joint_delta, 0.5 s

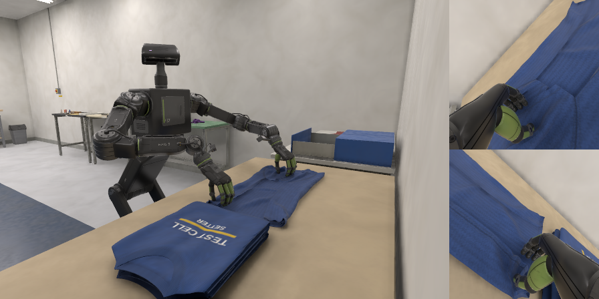R joints 54 50 -66 101 40 -63 50, 537 -230 828, -2 0 -100, 100 6 -2, 42, tips 15 18 124, 21 75 125, 4 75 125, -13 76 121, -28 78 109. L joints 58 41 -65 79 55 -53 20, 610 223 825, 0 0 -100, -95 30 0, 38, tips 15 -20 124, 21 -73 126, 4 -73 125, -13 -74 121, -28 -76 109. Torso joints 403. Base. Camera 1027 -967 1202, -53 82 -21, 84 54 0

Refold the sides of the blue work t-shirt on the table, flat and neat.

R495498499495495506501498t500502500i500497500m500498500r500498500l500497500 L497498499496498504499498t500498500i500503500m500503500r500502500l500502500 B500500500
